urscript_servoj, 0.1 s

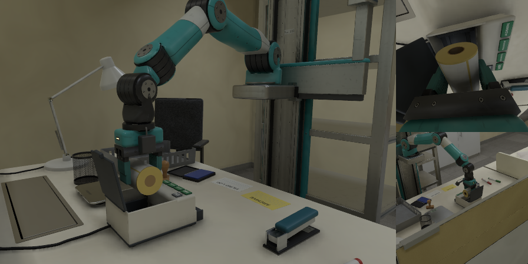R joints -14 70 66 0 45 105, 796 41 131, 0 0 -100, -100 2 0, 61. Torso joints 780. Camera 1070 612 327, -60 -79 -16, -80 61 0
servoj([-0.2420, 1.2206, 1.1459, -0.0050, 0.7788, 1.8318])
rq_move(89)
set_torso([0.780])

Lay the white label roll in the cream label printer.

servoj([-0.2383, 1.2409, 1.1134, -0.0034, 0.7874, 1.8204])
rq_move(101)
